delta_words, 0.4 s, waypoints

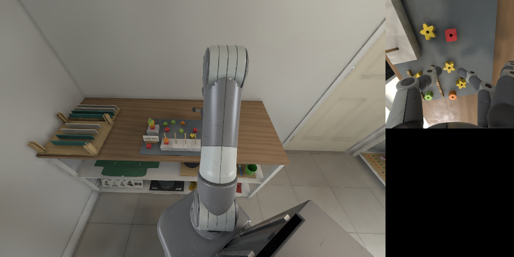R 95 716 631, -1 100 0, 29 1 96, 36, tips 0 -31 176, 30 123 159, 0 28 178, -30 125 157. Base. Head -33 49. Camera 789, 0 75 66, 100 0 0

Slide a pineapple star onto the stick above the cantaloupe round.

R right 1 down 38 tipaway 0 close 1t500500500i500503497m500500500r500500500 B500500500 E500500
